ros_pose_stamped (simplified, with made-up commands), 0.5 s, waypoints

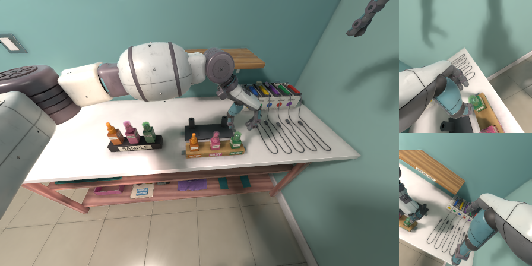R 556 -464 463, 0 0 -100, 100 0 0, 119, tips 21 -14 152, 30 130 154, 6 130 155. L 610 -211 160, 1 0 -100, 2 100 0, 50, tips 21 -23 153, 33 -93 154, 9 -93 154. Base. Head -5 45. Camera 228 -8 517, 70 -7 -71, -10 -100 0
right_pose: {position: {x: 0.5561, y: -0.4635, z: 0.4634}, orientation: {x: -0.707, y: -0.707, z: 0.000, w: 0.000}}
right_gripper: {position: 0.1190}
right_thumb: {thumb_x: 0.0213, thumb_y: -0.0136, thumb_z: 0.1519}
right_index: {index_x: 0.0299, index_y: 0.1296, index_z: 0.1536}
right_middle: {middle_x: 0.0057, middle_y: 0.1303, middle_z: 0.1545}
left_pose: {position: {x: 0.6097, y: -0.2112, z: 0.1597}, orientation: {x: 0.008, y: 1.000, z: 0.000, w: 0.004}}
left_gripper: {position: 0.0497}
left_thumb: {thumb_x: 0.0211, thumb_y: -0.0229, thumb_z: 0.1527}
left_index: {index_x: 0.0334, index_y: -0.0929, index_z: 0.1544}
left_middle: {middle_x: 0.0091, middle_y: -0.0932, middle_z: 0.1543}
base: {forward: 0.0000, left: 0.0000, turn_left: 0.000}
head: {pan: -0.096, tilt: 0.789}

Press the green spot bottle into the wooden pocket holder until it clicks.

right_pose: {position: {x: 0.5562, y: -0.4636, z: 0.4634}, orientation: {x: -0.707, y: -0.707, z: 0.000, w: 0.000}}
right_index: {index_x: 0.0300, index_y: 0.1295, index_z: 0.1536}
right_middle: {middle_x: 0.0057, middle_y: 0.1302, middle_z: 0.1545}
left_pose: {position: {x: 0.6106, y: -0.2113, z: 0.2102}, orientation: {x: 0.008, y: 1.000, z: 0.002, w: 0.002}}
left_gripper: {position: 0.0490}
left_thumb: {thumb_x: 0.0213, thumb_y: -0.0232, thumb_z: 0.1527}
left_index: {index_x: 0.0333, index_y: -0.0936, index_z: 0.1542}
left_middle: {middle_x: 0.0090, middle_y: -0.0939, middle_z: 0.1542}
base: {forward: -0.0001, left: 0.0001, turn_left: 0.000}
